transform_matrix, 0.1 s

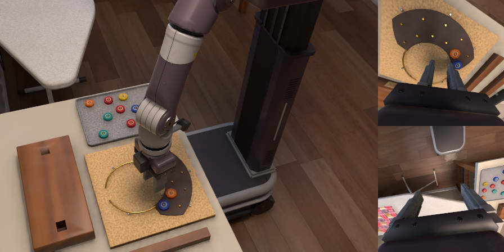R 318 -145 234, 0 0 -100, 0 100 0, 94. L 450 437 60, 1 1 -100, -26 97 0, 32. Base. Camera 639 991 924, -29 -60 -75, -93 36 7
right matrix: -1.000 0.000 -0.002 0.318 0.000 1.000 -0.002 -0.145 0.002 -0.002 -1.000 0.234; gripper: 0.094
left matrix: -0.966 -0.257 0.010 0.450 -0.257 0.966 0.006 0.437 -0.011 0.003 -1.000 0.060; gripper: 0.032
base: 0.000 0.000 0.000

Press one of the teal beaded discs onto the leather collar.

right matrix: -1.000 0.000 -0.003 0.318 0.000 1.000 0.000 -0.145 0.003 0.000 -1.000 0.234
left matrix: -0.966 -0.257 0.009 0.459 -0.257 0.966 0.003 0.384 -0.009 0.001 -1.000 0.065
